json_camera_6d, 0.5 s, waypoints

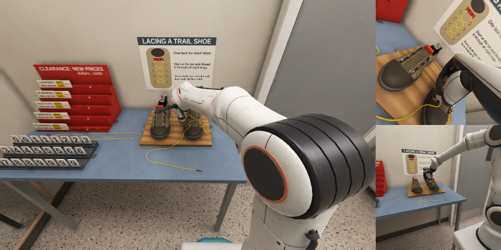R -41 -35 820, 7 63 77, -24 -74 63, 0, tips 24 57 154, 26 75 156, 10 64 89, -14 60 79, -31 59 73. Base. Camera 587, 0 -78 -63
{"arm": {"position": [-0.041, -0.035, 0.820], "rotation": [-0.968, 0.231, -0.100, -0.241, -0.739, 0.629], "gripper": 0.000, "thumb": [0.024, 0.057, 0.154], "index": [0.026, 0.075, 0.156], "middle": [0.010, 0.064, 0.089], "ring": [-0.014, 0.060, 0.079], "little": [-0.031, 0.059, 0.073]}, "base": [0.000, 0.000, 0.000]}

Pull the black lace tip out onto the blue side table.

{"arm": {"position": [-0.060, -0.006, 0.786], "rotation": [-0.751, 0.463, -0.471, -0.661, -0.519, 0.542], "gripper": 0.000, "thumb": [0.025, 0.066, 0.150], "index": [0.028, 0.067, 0.151], "middle": [0.010, 0.064, 0.089], "ring": [-0.014, 0.061, 0.079], "little": [-0.030, 0.059, 0.073]}, "base": [0.000, 0.000, 0.000]}
